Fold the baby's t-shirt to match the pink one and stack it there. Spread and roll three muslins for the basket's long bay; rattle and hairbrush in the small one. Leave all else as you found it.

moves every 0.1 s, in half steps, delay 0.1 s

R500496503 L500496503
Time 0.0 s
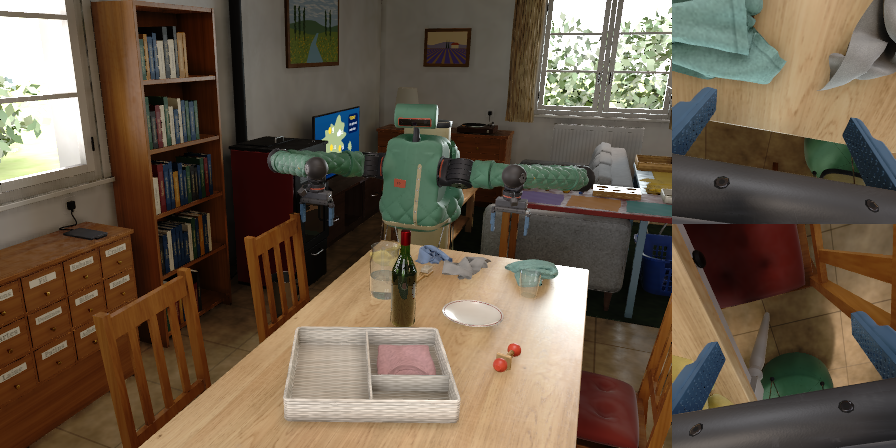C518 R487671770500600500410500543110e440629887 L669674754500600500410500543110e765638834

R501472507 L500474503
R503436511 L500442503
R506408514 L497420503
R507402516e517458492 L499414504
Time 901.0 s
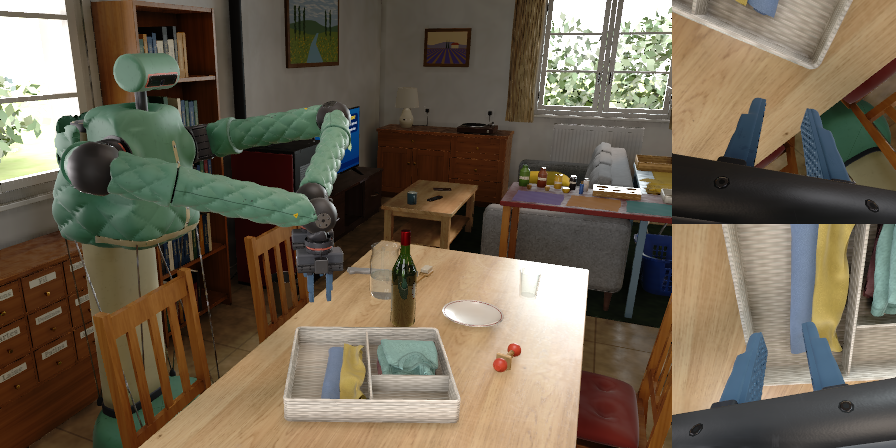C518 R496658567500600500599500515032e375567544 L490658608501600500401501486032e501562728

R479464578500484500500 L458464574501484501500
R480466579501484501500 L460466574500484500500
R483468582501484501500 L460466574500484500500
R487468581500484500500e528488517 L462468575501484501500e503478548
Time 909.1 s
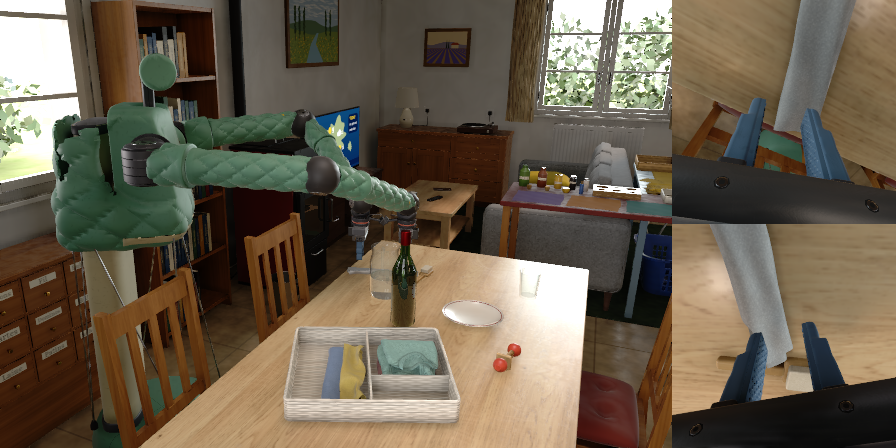C518 R570697739500600500516500599032e490594650 L528697746500600500484500401032e466580838

R496506499499500499500 L497506500499500499500
R494524497497500500500 L497524497
R493538496496500501503 L499538496497500500500
R496542496496500501500 L500542494496500501500
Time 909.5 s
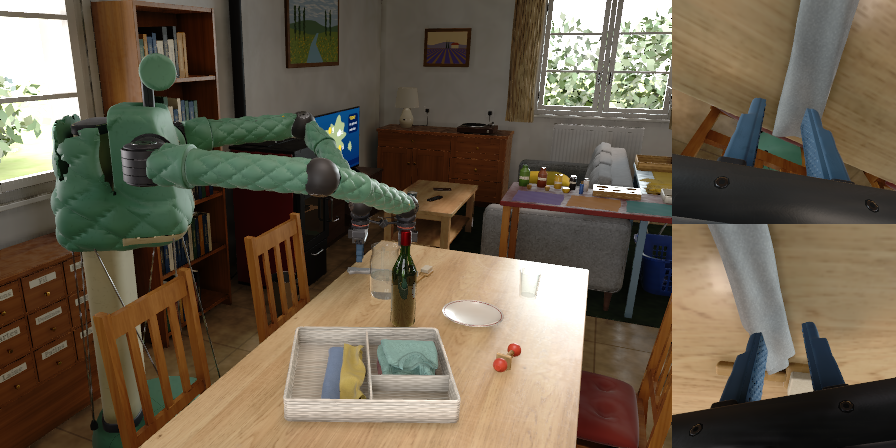C518 R569701739500600499516501599032e491596651 L528700745500600499484499401032e466582838

R496536496496500499500 L499538496e507542484
R496530499e500532531 L497530497497500500500
R497518500e501526533 L496520499
R497510500500500500500 L497512500
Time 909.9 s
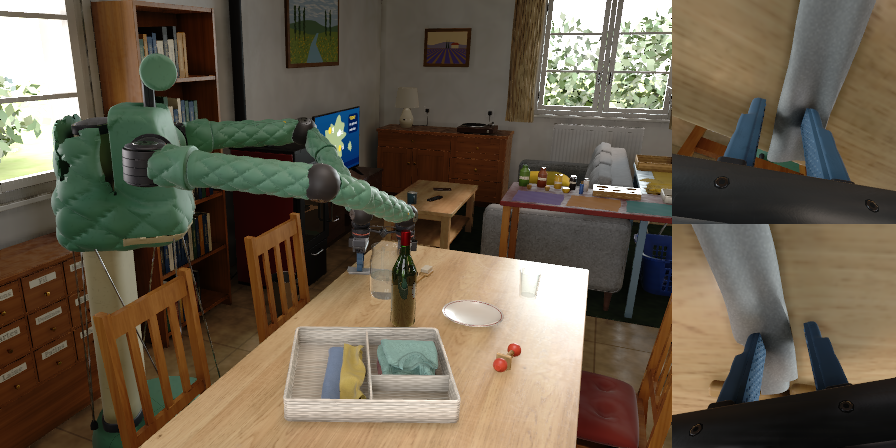C518 R569709738500600497516503599035e491600653 L528709745499600497484497401032e467588837

R497508500500500500495 L499508499500500500497
R497504497 L500504497
R499502496500500500491 L499504496501500499493
R499502493 L497504497
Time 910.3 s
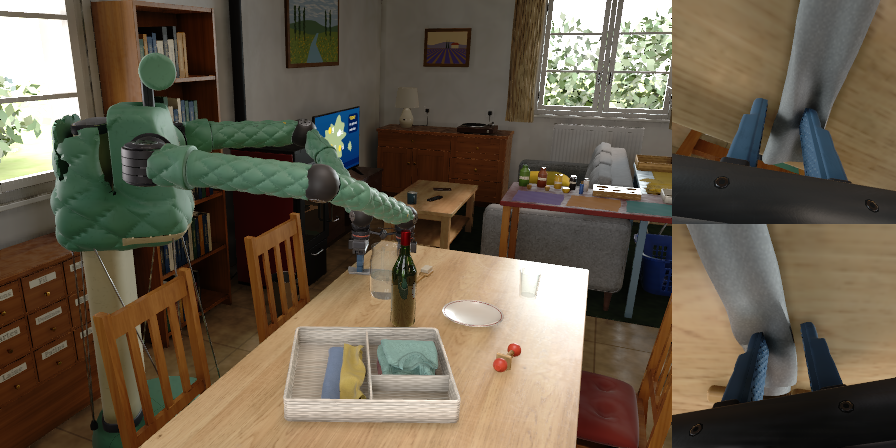C518 R569710738500600497516503599030e491601654 L528710744499600496484496401029e467589836

R499502496500500500495 L497502497500500500496
R497502494 L497504497500500500500
R497502497500500500496 L497504497500500500496
R497502494 L496502496
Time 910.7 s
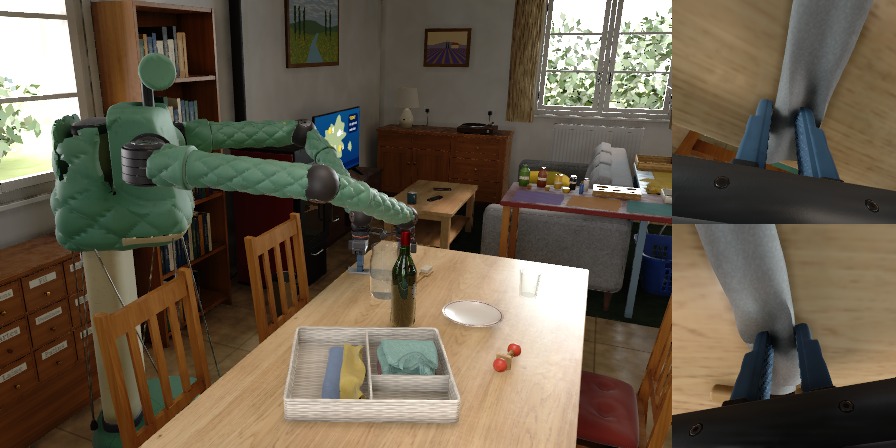C518 R569710737499600496516504599018e490601653 L528710743499600496484496401019e467589836

R497502494501500499495 L497504494501500499495
R497502494 L497504494
R497502494500500500495 L496504496500500500495
R497502494 L496504496
